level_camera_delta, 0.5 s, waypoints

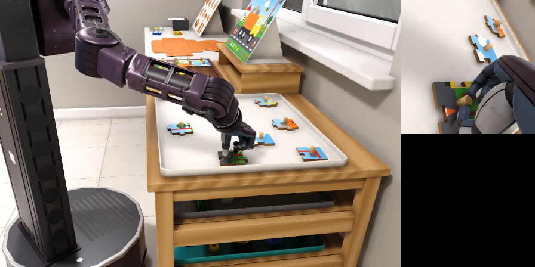R 85 405 728, -1 100 0, 64 0 77, 7, tips 14 26 90, 15 53 92, 5 37 62, -9 33 55, -18 33 50. Base. Camera 1161, 1 43 90, 100 -2 0

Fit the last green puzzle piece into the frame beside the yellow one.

R499503500500500500496t500501500i500495500m500500501r501500500l500500499 B500500500
